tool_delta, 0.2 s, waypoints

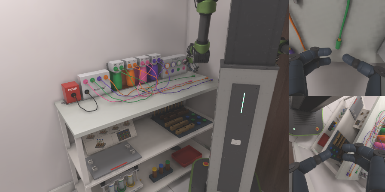R 675 441 1224, -64 77 6, -76 -64 12, 22, tips 0 -20 129, 12 19 131, -12 19 130. L 413 535 1735, 26 96 9, -45 4 89, 22, tips 0 20 130, 12 -19 130, -12 -19 131. Base. Camera 591, -1 40 92, 100 4 0

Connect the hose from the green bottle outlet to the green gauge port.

R500500500500500500499t500500500i500500500m500501500 L500501512502500506501t500500500i500500500m500500500 B500500500
